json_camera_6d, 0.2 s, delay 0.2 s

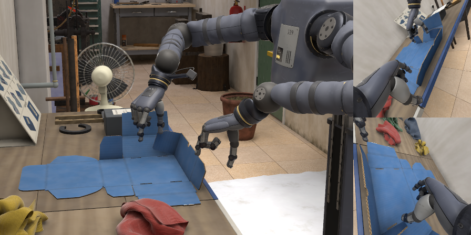R -75 47 1702, 1 97 26, -59 21 -78, 51, tips 15 1 125, 15 92 125, 6 43 74, -10 41 66, -22 39 59. L 95 99 1489, -18 93 32, 87 31 -39, 51, tips 15 -2 124, 15 -92 125, 6 -43 74, -10 -41 66, -21 -39 59. Base. Camera 1372, 0 -97 -24
{"right": {"position": [-0.075, 0.047, 1.702], "rotation": [0.808, 0.143, -0.571, -0.589, 0.213, -0.780], "gripper": 0.051, "thumb": [0.015, 0.001, 0.125], "index": [0.015, 0.092, 0.125], "middle": [0.006, 0.043, 0.074], "ring": [-0.010, 0.041, 0.066], "little": [-0.022, 0.039, 0.059]}, "left": {"position": [0.095, 0.099, 1.489], "rotation": [0.457, -0.208, 0.865, 0.870, 0.306, -0.386], "gripper": 0.051, "thumb": [0.015, -0.002, 0.124], "index": [0.015, -0.092, 0.125], "middle": [0.006, -0.043, 0.074], "ring": [-0.010, -0.041, 0.066], "little": [-0.021, -0.039, 0.059]}, "base": [0.000, 0.000, 0.000]}

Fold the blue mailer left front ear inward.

{"right": {"position": [-0.074, 0.114, 1.695], "rotation": [0.752, 0.158, -0.640, -0.659, 0.201, -0.725], "gripper": 0.051, "thumb": [0.015, 0.001, 0.124], "index": [0.015, 0.092, 0.125], "middle": [0.006, 0.043, 0.075], "ring": [-0.010, 0.041, 0.066], "little": [-0.021, 0.039, 0.060]}, "left": {"position": [0.132, 0.117, 1.489], "rotation": [0.414, -0.225, 0.882, 0.888, 0.313, -0.337], "gripper": 0.051, "thumb": [0.015, -0.002, 0.124], "index": [0.015, -0.092, 0.125], "middle": [0.006, -0.043, 0.075], "ring": [-0.010, -0.041, 0.066], "little": [-0.021, -0.039, 0.059]}, "base": [0.000, 0.000, 0.000]}
